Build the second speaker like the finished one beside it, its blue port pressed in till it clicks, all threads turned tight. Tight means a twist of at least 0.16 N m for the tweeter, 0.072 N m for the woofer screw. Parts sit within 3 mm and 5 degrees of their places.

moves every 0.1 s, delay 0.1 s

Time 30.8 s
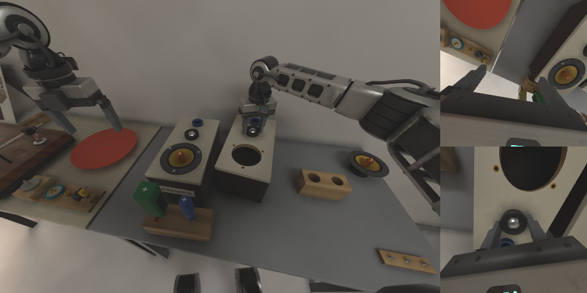C544 R527591362500600500400500493053e577538311 L413564333500600500600500508110e377518271 E495545

R500502500500555500500
R500502500500555500500
R500502500500555500500
R500502500500556500500
R500502500501556500500
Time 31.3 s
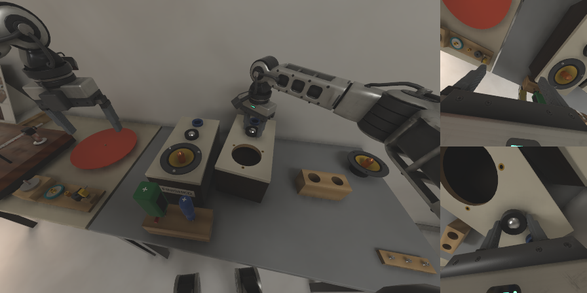C544 R527591363500600500442500581053e577539311 L413564333500600500600500508110e377518271 E495545

R500502500501555500500
R500502500500555500500
R500502500500555500500e501498500
R500502500500555500500
R500502500500555500500
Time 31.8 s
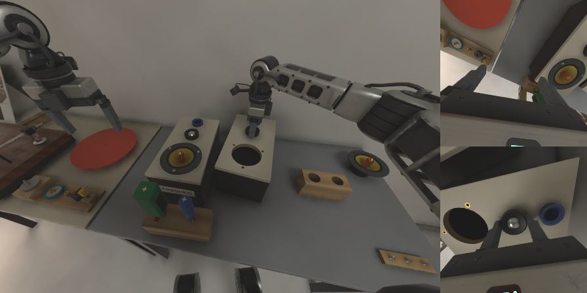C544 R527590363500600500547500588053e577539311 L412564333500600500600500508110e378518271 E495545

R500502500500555500500
R500502500500555500500
R500502500500556500500
R500502500500556500500
R500502500500555500500
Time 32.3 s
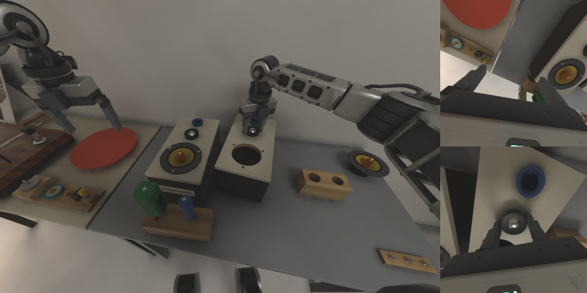C544 R527590363500600500600500505053e577540310 L413564333500600500600500508110e378518271 E495545

R500501500500555500500
R500501500500555500500
R500501500500555500500
R500501500500555500500
R500501500500555500500
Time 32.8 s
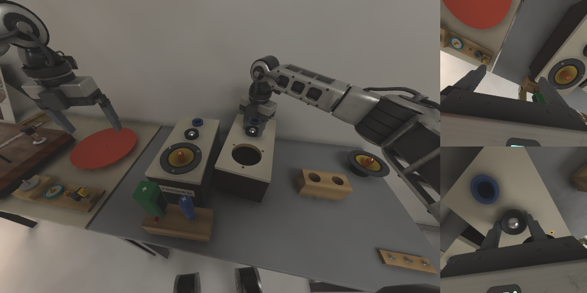C544 R527590362500600500565500424053e577542310 L413564333500600500600500508110e378518271 E495545

R500501500500554500500
R500501500500554500500
R500501500500555500500
R500502500500551500510
R500502500500532500500
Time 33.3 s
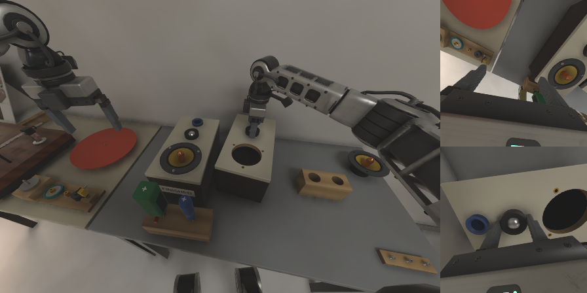C544 R527590362500600500470500405053e576544310 L413564333500600500600500508110e378518271 E495545

R500501501500512500500
hold
R500499500500496500500
R500499500500477500500
R500500500500457500500
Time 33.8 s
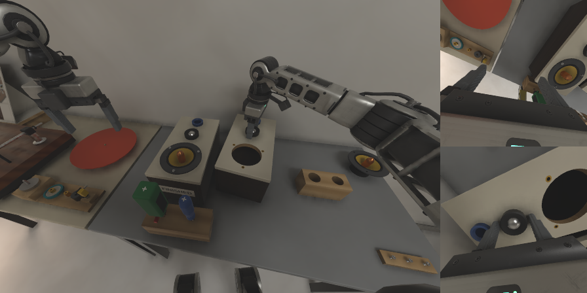C544 R527591362500600500465500406063e576544310 L413564333500600500600500508110e378518270 E495545

R500500500500447500500
R500500500500445500500
R500499500500445500500
R500500500500445500500
R500500500500445500500
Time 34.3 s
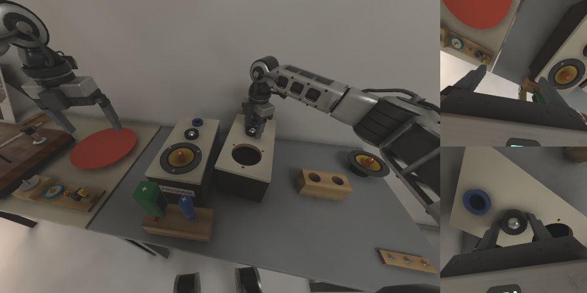C544 R527591363500600500561500420063e576542310 L413564333500600500600500508110e378518270 E495545

R500500500500445500500
R500499500500445500500
R500500500500445500500
R500500500500445500500
R500500500500445500500
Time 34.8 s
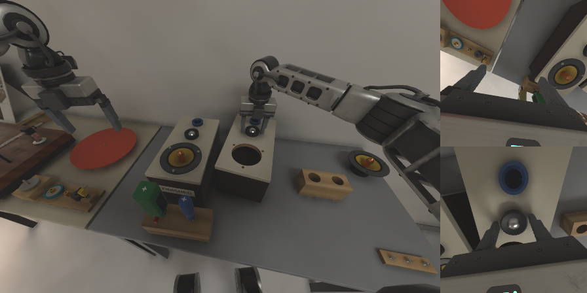C544 R527591363500600500599500511063e577541310 L413564333500600500600500508110e378518270 E495545

R500499500500446500500
R500500500500446500500
R500500500500445500500
R500500500500445500500
R500499500500445500500
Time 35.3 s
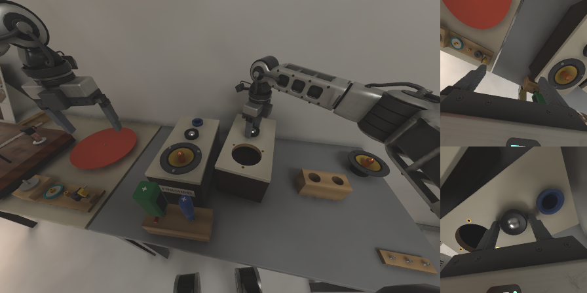C544 R527590363500600500543500590063e577539310 L413564333500600500600500508110e378518270 E495545

R500500500500445500500
R500500500500445500500
R500500500500445500500
R500499500500445500500
R500499500500445500500
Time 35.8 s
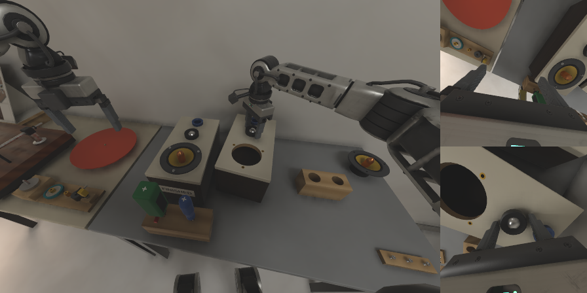C544 R527590362500600500454500589063e577538310 L413564333500600500600500508110e378518270 E495545

R500500500500446500500
R500500500500449500500
R500500500500468500500
R500500500500488500500
hold
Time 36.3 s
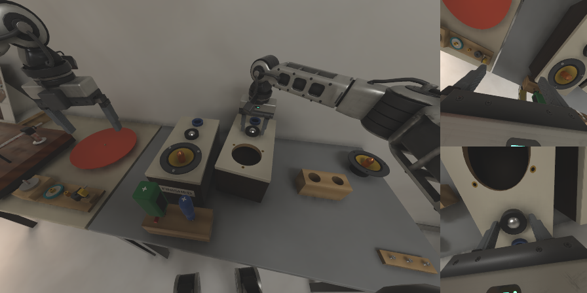C544 R527590362500600500404500529063e577538310 L413564333500600500600500508110e378518270 E495545

R500500500500500500488
hold
hold
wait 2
R500500500500501500496
hold
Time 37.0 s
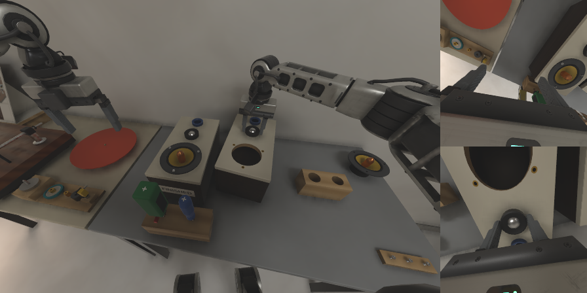C544 R527590362500600500404500529053e577538310 L413564333500600500600500508110e378518270 E495545

hold
R500500500500522500500
R500500500500545500500
R500500500500554500500
R500500500500555500500
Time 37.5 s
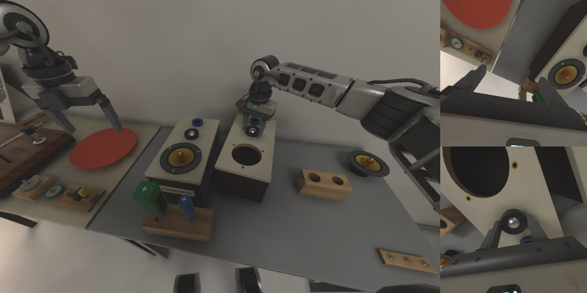C544 R527590362500600500425500566053e577538310 L413564333500600500600500508110e378518270 E495545

R500500500500555500500
R500500500500555500500
R500500500500555500500
R500500500500555500500
R500500500500555500500
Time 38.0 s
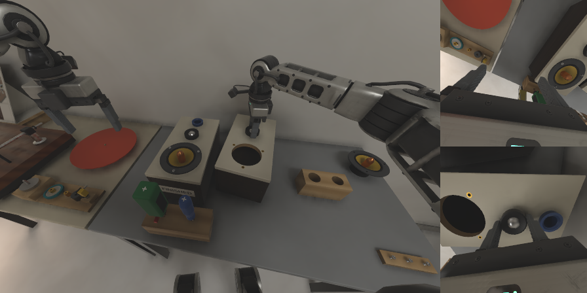C544 R527590362500600500518500598053e577539310 L413564333500600500600500508110e377518270 E495545

R500500500500555500500
R500500500500555500500
R500500500500555500500
R500500500500555500500
R500500500500555500500
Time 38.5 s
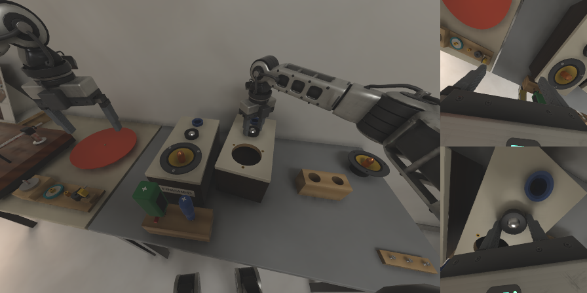C544 R527590362500600500596500527053e577541310 L413564333500600500600500508110e378518270 E495545

R500500500500555500500
R500500500500555500500
R500500500500555500500
R500500500500555500500
R500500500500555500500
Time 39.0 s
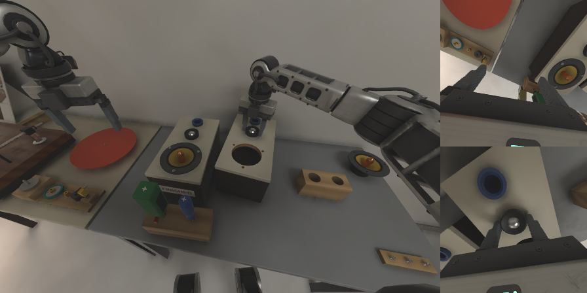C544 R527590362500600500573500431053e576542310 L413564333500600500600500508110e378518270 E495545

R500500500500555500500
R500500500500554500500
R500500500500554500500
R500500500500555500500
R500500500500552500510
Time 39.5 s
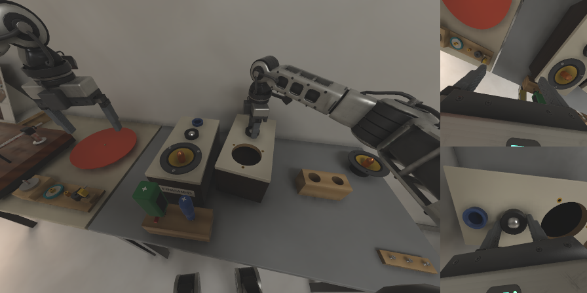C544 R527590362500600500490500400053e576544310 L413564333500600500600500508110e378518270 E495545

R500500500500532500509
R500500500500508500500
R500500500500479500500
R500500500500457500500
R500500500500447500500
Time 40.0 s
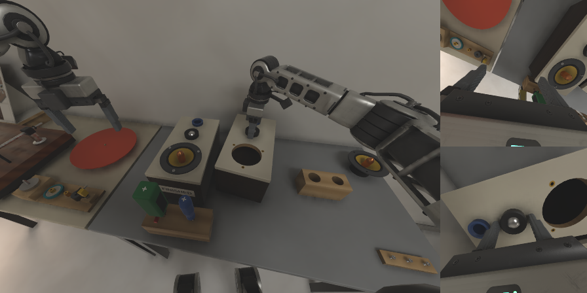C544 R527590362500600500474500403062e576544310 L413564333500600500600500508110e378518270 E495545

R500500500500445500500
R500500500500445500500
R500500500500445500500
R500500500500445500500
R500500500500445500500
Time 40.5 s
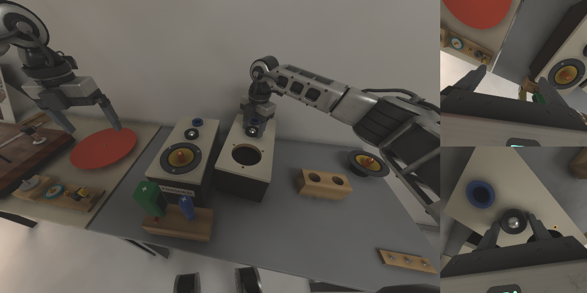C544 R527590362500600500569500427062e576542310 L413564333500600500600500508110e378518270 E495545

R500500500500445500500
R500500500501446500500
R500500500500446500500
R500500500500445500500
R500500500500445500500
